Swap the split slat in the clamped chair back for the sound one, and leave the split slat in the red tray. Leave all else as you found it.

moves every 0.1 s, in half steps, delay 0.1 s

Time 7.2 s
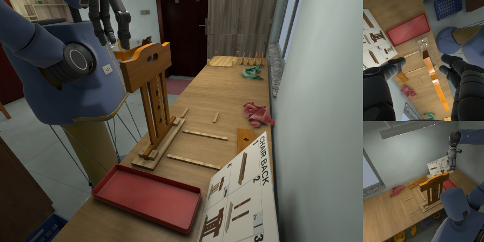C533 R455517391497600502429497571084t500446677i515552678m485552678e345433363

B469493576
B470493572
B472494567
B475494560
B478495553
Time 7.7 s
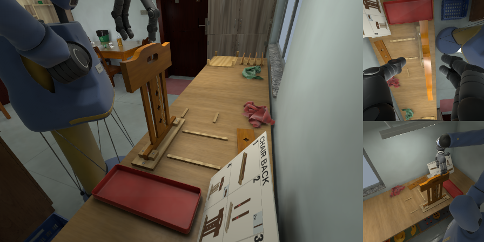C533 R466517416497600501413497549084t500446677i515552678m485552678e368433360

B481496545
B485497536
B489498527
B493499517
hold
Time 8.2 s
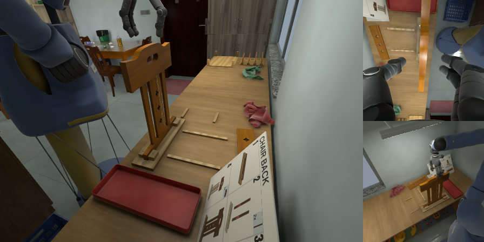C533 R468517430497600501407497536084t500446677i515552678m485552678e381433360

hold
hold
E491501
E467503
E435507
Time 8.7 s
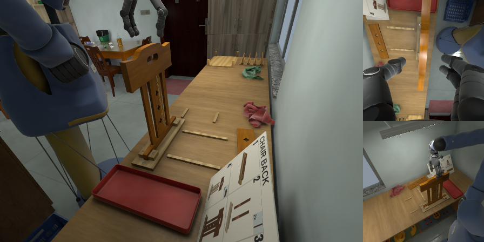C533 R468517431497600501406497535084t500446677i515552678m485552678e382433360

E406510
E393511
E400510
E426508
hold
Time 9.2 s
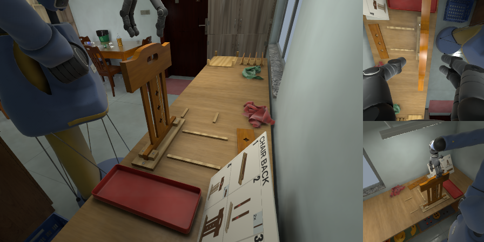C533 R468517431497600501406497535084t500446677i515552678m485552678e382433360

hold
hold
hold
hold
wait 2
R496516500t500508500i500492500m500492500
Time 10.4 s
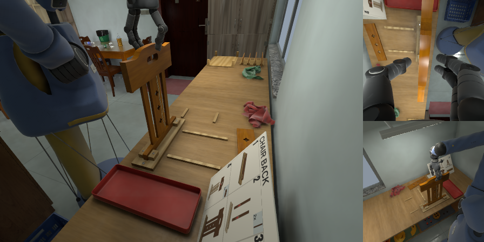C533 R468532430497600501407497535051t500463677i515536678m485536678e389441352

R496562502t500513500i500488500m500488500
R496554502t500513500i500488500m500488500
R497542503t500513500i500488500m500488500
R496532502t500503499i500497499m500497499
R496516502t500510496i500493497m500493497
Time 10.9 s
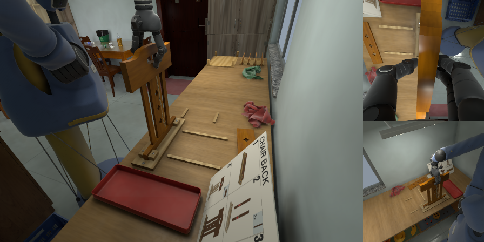C533 R468546430497600501406497535020t500479677i515521679m485521679e396447347

Rt500518491i500486494m500487494
R496498502t500524489i500482493m500482493
hold
hold
Ri500482494
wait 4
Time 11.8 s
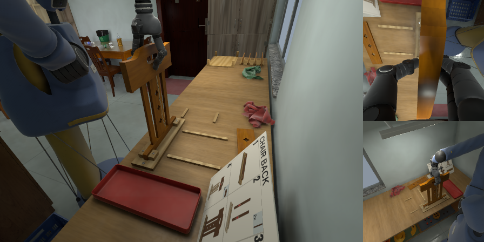C533 R468547430497600501406497535017t500481675i515520677m485520677e397448346

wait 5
R496482502
R499466503
R508454508
R521456515502500499500
R553472530
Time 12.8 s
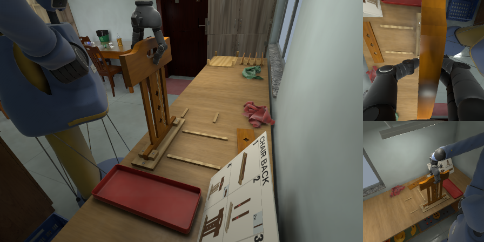C533 R470541431497600501406497535017t500481675i515520678m485520677e395446348

R580496543504500498500
R591516549504498498500
R591526549504498498500
R583534550
R576542553503500497500
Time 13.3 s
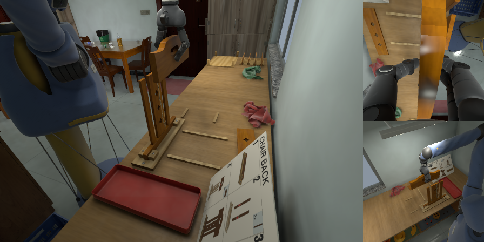C533 R492544442496600503406496534017t500481675i515520678m485520677e413440360

R570552554
R561562553503500497500
R552572552
R543578552
R531584550
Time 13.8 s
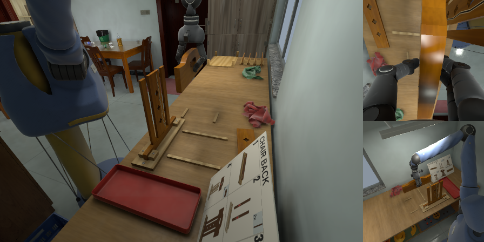C533 R510562457497600504406496534017t500481675i515520678m485520677e437442373

R524586548501502497500
R518588549499502498500
R514590550
R511590554499500498500
R511590552
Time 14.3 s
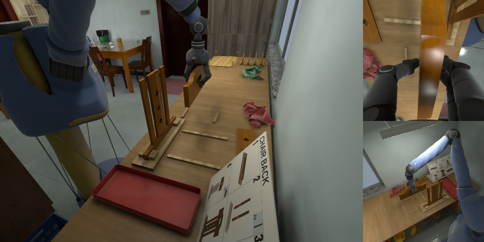C533 R517590471497600502406497535017t500481675i515520678m485520677e463450390

R513588553500502500500
R513586553
R516586554t500521491i500481493
R520586554499500498500
R521582552
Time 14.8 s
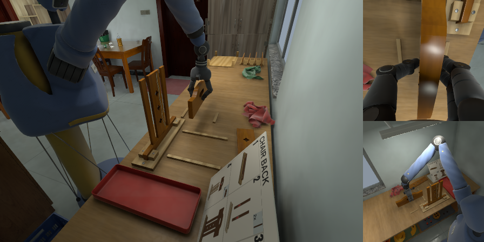C533 R523616486496600500407496536017t500481676i515520678m485520677e482461409

R521578545e560562547
R511562528e550568510
R502544510e536566483
R498526501e524552475
R497514499502500499500e518540480
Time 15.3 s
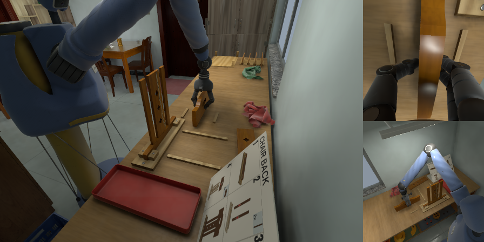C533 R526632492496600500407497536017t500480676i515520678m485520677e492474415

R497508503e515532483
R497506503e512530487
R498502501
hold
hold
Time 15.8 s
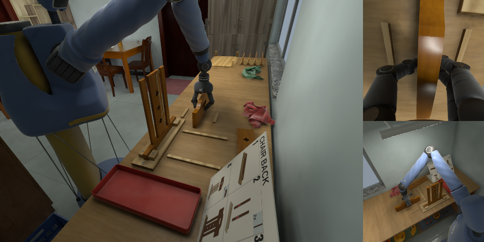C533 R526634492497600501407496536017t500480676i515520677m485520677e495481411

Rt500511496i500491497m500491498e507516491
Rt500499500i500499500m500499500e508524484
R497492499t500499500i500501500m500501500e505520481
R497478499t500497500i500502500m500503500e499512481
R496446502t500497500i500503500m500504500e487488479
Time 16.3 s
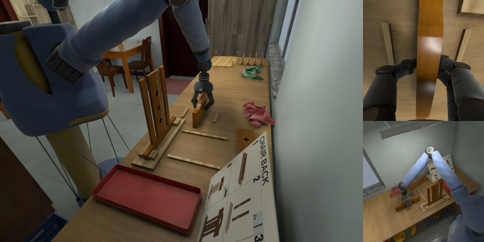C533 R526633492497600501407496536021t500478676i515521678m485521678e496484408

R495416498500502500500t500492500i500508500m500508500
R490406487499508507500t500484500i500516500m500516500
R483418470496514517500t500477500i500523500m500523500
R481434458497520523500t500473500i500527500m500527500
R478450451498524527500t500479500i500520500
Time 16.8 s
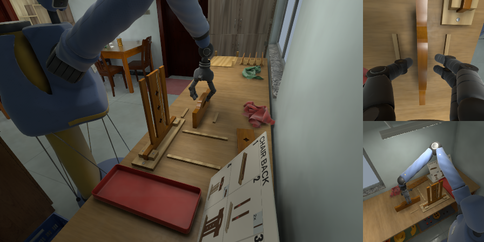C533 R524613488489599501410490543060t500459676i515540678m485541678e489476401

R475458450499526529500t500488500i500512500
R476460452497526529500
R475464456497526529500e493516466
R477466460497526529500e495520467
R477468460497526529500e493510477
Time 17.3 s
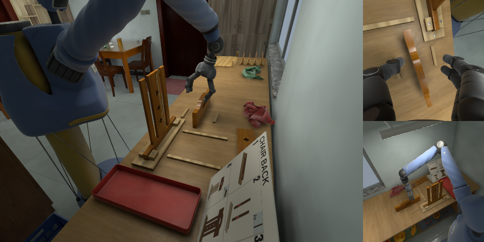C533 R517602475466594506428470563091t500443676i515556678m485556678e484477388

R478470463497526529500e491500484
R477472466499526529500
R481472469499524529500
R481474471497524529500
R480476473497524529500e501508491
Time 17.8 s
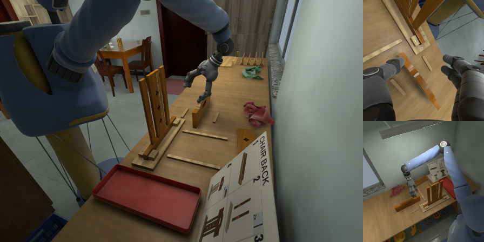C533 R511594465445582516455455577091t500443676i515556678m485556678e480479380

R480478473496526528500e498500494
R481478475496524528500e494490502
R480482478497524529500e499498503
R481482480495524530500
R483484479495524530500e503506497
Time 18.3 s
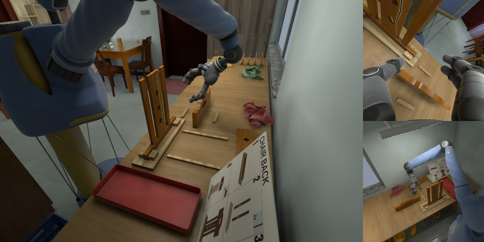C533 R507588459431566529488450586091t500443676i515556678m485556678e478480376

R481486480495522530500e502504499
R479486481495520530500e504510498
R479490481493520531500e504508498
R479492481493520531500e503500503
R476492479491518532500
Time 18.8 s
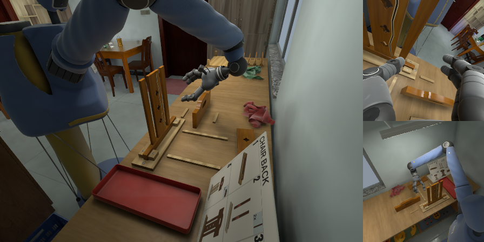C533 R502585453422547541520456588091t500442676i515556678m485556678e476483371

R474494478491516532500
R470498475490512534500e515476541
R466502471491508536500
R462504466488504535500e533436607
R459508458488498533500e537438626
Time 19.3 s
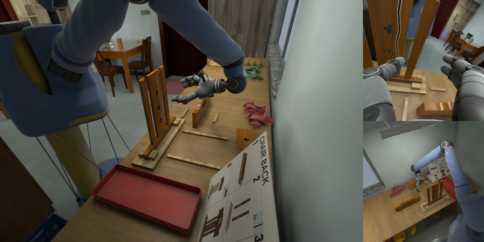C533 R495584445416526548542474587091t500443676i515556678m485556678e477481374

R453508450488492533500e536442634
R447508440489486531500e538458634
R445508436490482528500e541478626
R451508449490486524500e531496587
R460506467493490516500e519508540
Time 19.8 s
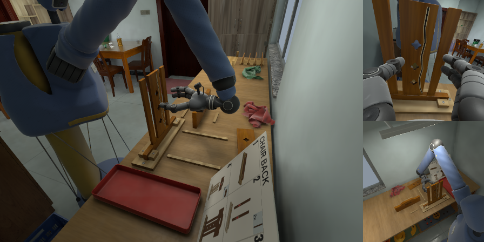C533 R482586429408504539539496592091t500442676i515556678m485556678e485468403

R475502482497494508500e511508517
R490498496e508506510
hold
hold
hold
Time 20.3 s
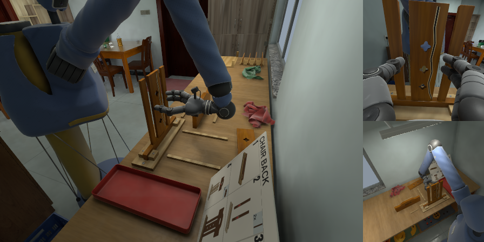C533 R478587426407500536536500593091t500442676i515556678m485556678e486468407

hold
R492496506e502508488
R486496512e495508472
R483496511e493508468
R484498509e495510472
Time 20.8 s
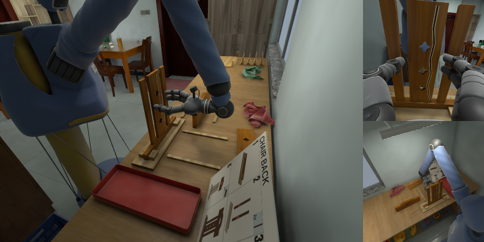C533 R476587428406500535535500594091t500442676i515556678m485556678e484468402

R486498508e496510474
R487498505e496510474
R486496503e496508476
R487496505e495508478
R487498505e495510478
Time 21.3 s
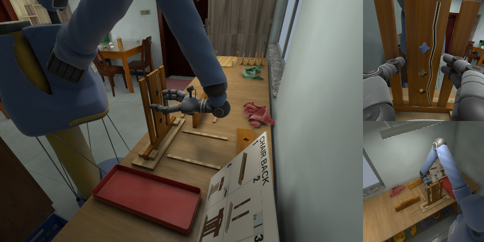C533 R473587429406500535535500594091t500442676i515556678m485556678e482468396

R489498505
R491496504
hold
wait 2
Rt500509500i500492500m500491500
Rt500503500i500498500m500497500
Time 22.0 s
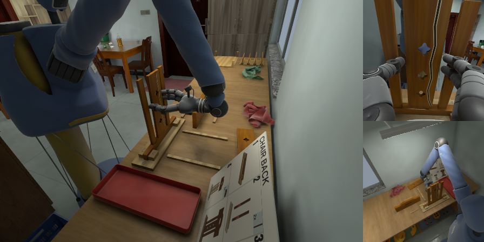C533 R472587430406500535535500594091t500443676i515556678m485556678e480468392

Rt500511500i500492500m500491500
Rt500505500i500497500m500496500
Rt500515499i500489499m500488500
Rt500525496i500481498m500481498
Rt500528495i500479497m500479497
Rt500529495i500478497m500478497
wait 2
R498486501e497502493
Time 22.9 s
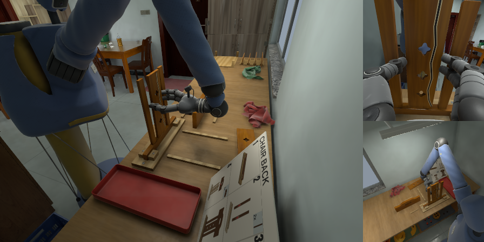C533 R472587430406500535535500594080t500448676i515551678m485551678e480468392

R498474501e489496483
R496466502e482492477
R498466501e480494473
R509470496e490498487
R523476493500504500500e498502494
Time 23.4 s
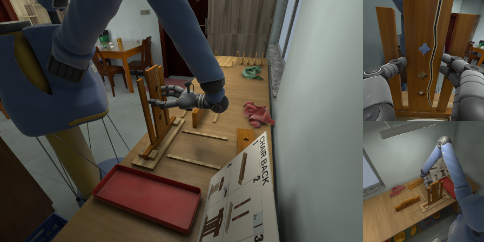C533 R472581429406500535535500594080t500449676i515551678m485551678e475465387

R542484496498512496500e488518460
R554490499494520492500e472536416
R557494496493526488500e458552388
R557498496492530486500
R554502495493532483500
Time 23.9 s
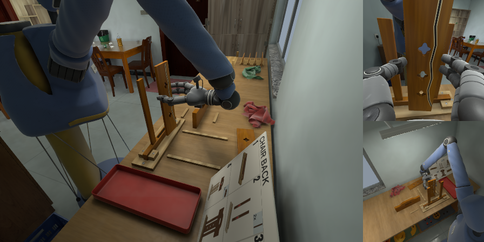C533 R484578428412507547547501588080t500449676i515551678m485551678e467470370

R549502493492532482500
R543504482492532480500
R535506475492528475500
R523508467492522475500e450532447
R513508462492518475500e457526459
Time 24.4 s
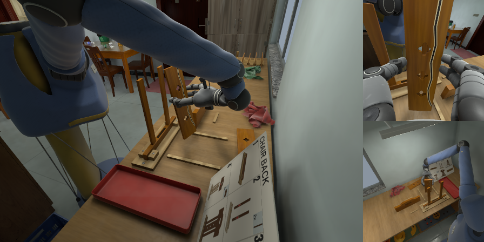C533 R498581425432526568570496571080t500449676i515551678m485551678e449488341

R503510455491512473500e459512469
R492510449491506473500e462492481
R482510447489502474500e460482486
R471514436487498473500e455458497
R460518424483494470500
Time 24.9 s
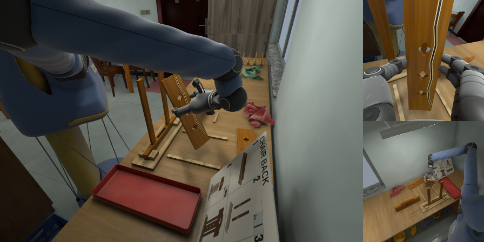C533 R499586410450548572575482564080t500449677i515551678m485551678e431492328

R450520421481490469500
R444522421479486470500
R440524423478486472500
R438524424478484472500
R437526426476484473500
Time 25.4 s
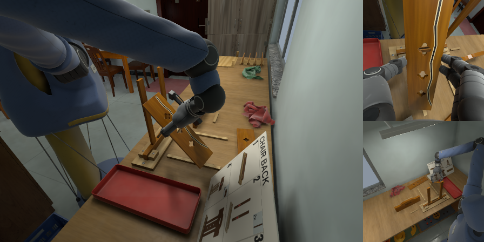C533 R487593390459569560564475573080t500449677i515551678m485551678e417476330

R437528431475484476500e448438526
R437530435473484477500e447446524
R436532440473486477500e443454519
R438534443473488477500
R439536447473488477500
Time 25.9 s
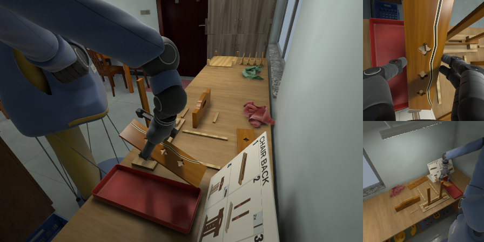C533 R469604369472589535545480587080t500448677i515551678m485551678e396459336

R443540452470490475500
R446546457470492475500
R451552466470496475500
R458556472473498477500
R470550484479500481500
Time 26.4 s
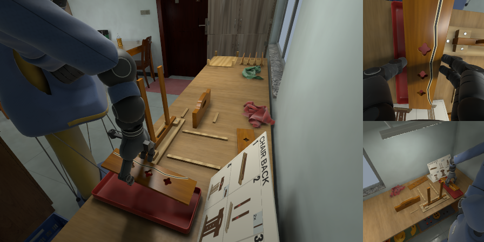C533 R456617357489599512536493593080t500448677i515551678m485551678e383456337

R482540494485500485500
R491522499490500491500
hold
hold
hold
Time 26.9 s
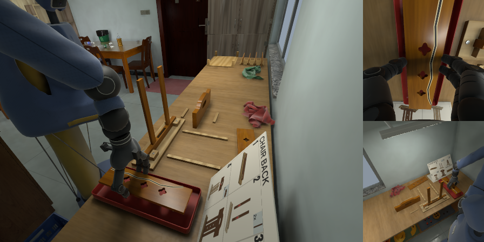C533 R452626354500600500535500594080t500449677i515551678m485551678e380458335

hold
hold
R501498502
R503498503
hold
hold
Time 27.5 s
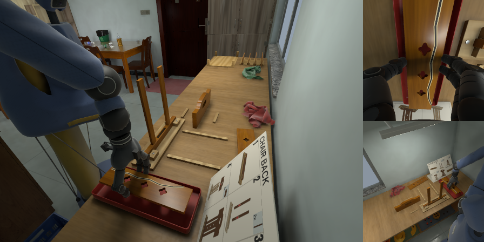C533 R453626354500600500535500594080t500449677i515551678m485551678e381459335

hold
R498510501498500496500
R496526500497500493500
R497534499
R498532501
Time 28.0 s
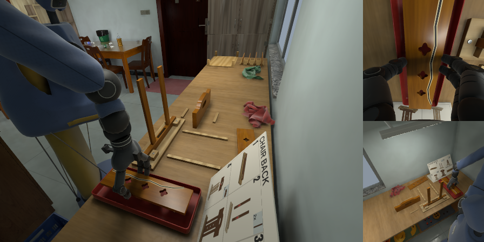C533 R453629354502600499535500594080t500449677i515551678m485551678e381461333

R499528503
R499522503
R499518503
R498512501
hold
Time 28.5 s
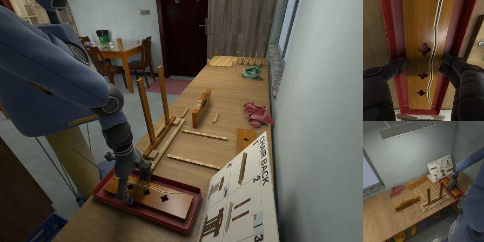C533 R453638354503600499535500594080t500448677i515551678m485551678e386466330

hold
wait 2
Rt500521497i500484499m500483498
Rt500507500i500494500m500494500
R499488503t500499500i500501500m500501500
R499480503t500498500i500502500m500502500
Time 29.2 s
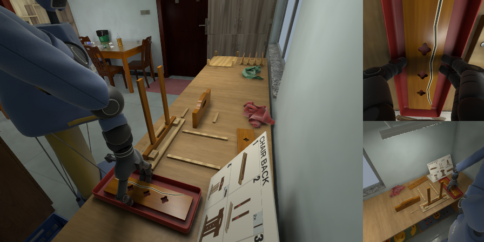C533 R453639354503600499535500594081t500448677i515551678m485551678e386467329

R498464501t500497500i500503500m500503500
R503452501500502500500
R526446511503510501500
R553448519506518504500
R578464526507526506500
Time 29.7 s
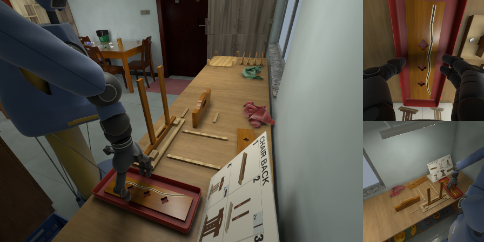C533 R455629355503600499538500592087t500444677i515554678m485554678e382461333

R594484535508530508500
R601496541507532506500
R600498543506534504500
R597498547505534502500e579554482
R595498547502534499500
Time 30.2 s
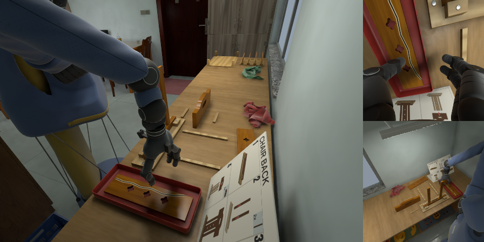C533 R479624364497600505563498578088t500444677i515554678m485554678e400470329

R592500551501534497500
R590502551500536496500
R589504552498536494500
R584504552495534493500
R574504548493532494500e574566500
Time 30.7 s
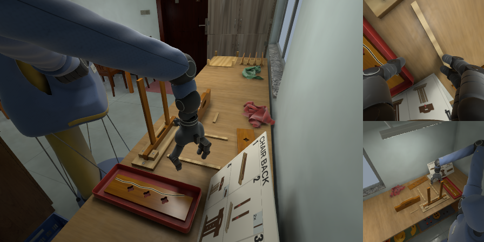C533 R506626378500600506585497553088t500444677i515554678m485554678e421486326

R566504544494528496500
R559502538496524495500e560578499
R546502529497518497500e547570498
R537500522497514497500
R534500520497514497500
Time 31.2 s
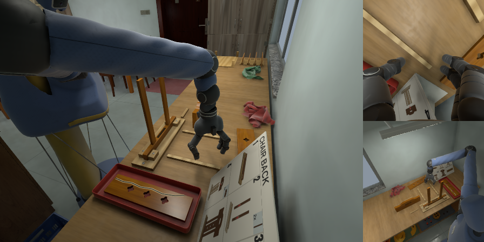C533 R524627388504600501595496530088t500444677i515554678m485554678e438504327

R535500522497514499500
R537500522499514498500e543474536
R541500522499514498500e547450550
R547500524499516498500e553442560
R549500525500516500500e553452560
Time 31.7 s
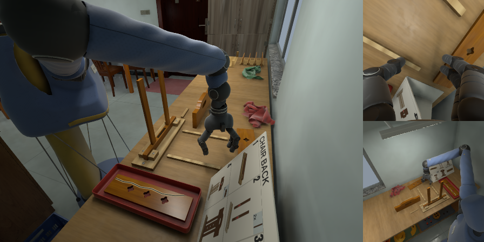C533 R536629394504600497599496515088t500444677i515554678m485554678e454495340

R554500525502518499500e553476554
R563504526502520499500
R570504527503522501500
R578506533504524500500
R585508534504526500500
